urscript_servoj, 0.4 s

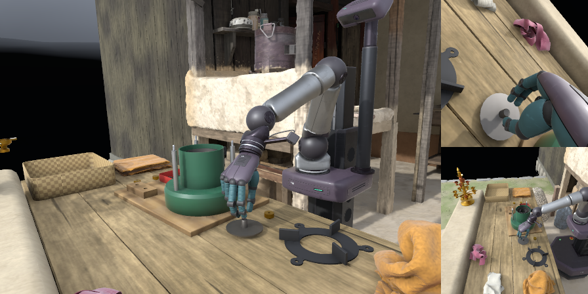R joints -45 37 -43 84 43 34 -26, 641 185 56, 0 0 -100, 97 23 0, 26, tips 15 26 125, 24 67 125, 7 68 126, -10 40 66, -22 40 59. Torso joints 440. Base. Camera 1136 675 347, -64 -74 -19, -75 66 -4
servoj([-0.7777, 0.6434, -0.7475, 1.4661, 0.7439, 0.6006, -0.4543])
rq_move(186)
set_thumb([0.015, 0.026, 0.125])
set_index([0.024, 0.067, 0.125])
set_middle([0.007, 0.068, 0.126])
set_ring([-0.010, 0.040, 0.066])
set_little([-0.022, 0.040, 0.059])
set_torso([0.440])
set_base([0.000, 0.000, 0.0000])

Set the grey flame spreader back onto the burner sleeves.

servoj([-0.7709, 0.6493, -0.7374, 1.4713, 0.7498, 0.5891, -0.4628])
rq_move(185)
set_thumb([0.015, 0.026, 0.124])
set_little([-0.021, 0.040, 0.059])
